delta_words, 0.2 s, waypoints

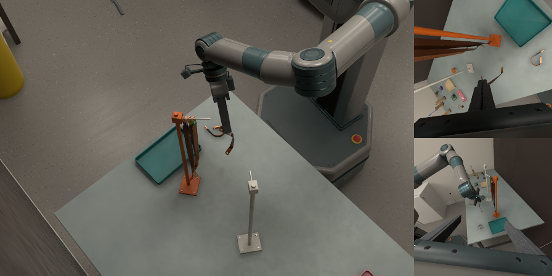R -241 1170 1124, 46 61 -64, -89 27 -38, 128. L -5 1421 832, 15 84 -53, -11 54 83, 2. Camera 2474, -4 87 49, 100 5 0

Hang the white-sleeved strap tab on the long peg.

R right 0 tipaway 0 L right 4 up 37 near 12 tipnear 3 ccw 9 tipleft 8 close 2
